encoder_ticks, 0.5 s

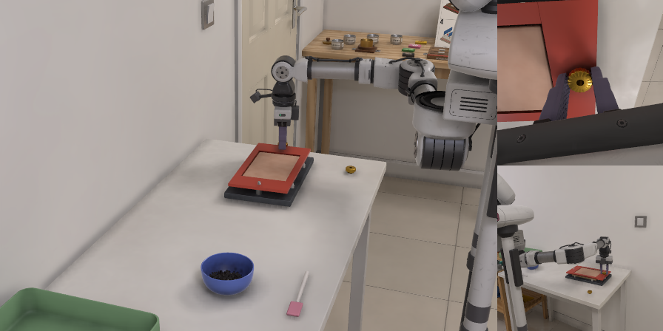R joints 80 98 -92 87 98 -88 -6, 699 -334 64, 0 0 -100, 23 -97 0, 28. Torso joints 566. Base. Camera 182 1476 825, 30 -86 -41, -95 -33 0
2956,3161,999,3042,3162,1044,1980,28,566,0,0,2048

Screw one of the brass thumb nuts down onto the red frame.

2955,3196,964,3043,3199,1076,2744,0,566,0,0,2048
